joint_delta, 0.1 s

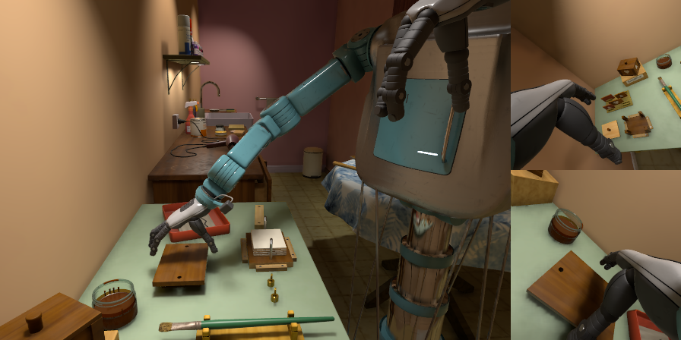R joints 50 24 -72 60 18 -56 77, 580 -239 864, 0 0 -100, 92 -40 0, 96, tips 15 -25 115, 21 120 116, 4 119 117. L joints 68 51 -39 124 60 -106 53, 445 247 1254, 0 0 -100, -100 0 0, 96, tips 15 12 123, 21 -106 124, 4 -106 125. Torso joints 452. Base. Camera 766 469 1279, -46 -85 -28, -88 47 1

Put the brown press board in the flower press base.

R498490500477497515499499t500500499i500500500m500499500 B500500500
